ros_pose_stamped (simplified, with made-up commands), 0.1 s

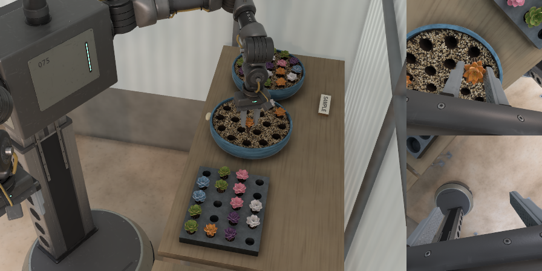R 481 -411 485, 0 0 -100, 0 -100 0, 110. L 457 448 162, 0 -1 -100, -59 -81 1, 32. Base. Camera 1128 -640 1289, -45 57 -69, 77 64 2
right_pose: {position: {x: 0.4815, y: -0.4108, z: 0.4848}, orientation: {x: 1.000, y: 0.000, z: 0.000, w: 0.000}}
right_gripper: {position: 0.1100}
left_pose: {position: {x: 0.4568, y: 0.4478, z: 0.1617}, orientation: {x: 0.951, y: -0.309, z: 0.001, w: 0.003}}
left_gripper: {position: 0.0325}
base: {forward: 0.0000, left: 0.0000, turn_left: 0.000}

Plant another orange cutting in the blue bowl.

right_pose: {position: {x: 0.4815, y: -0.4109, z: 0.4847}, orientation: {x: 1.000, y: 0.000, z: 0.000, w: 0.000}}
left_pose: {position: {x: 0.4357, y: 0.5080, z: 0.1605}, orientation: {x: 0.940, y: -0.342, z: 0.003, w: -0.001}}
left_gripper: {position: 0.0313}
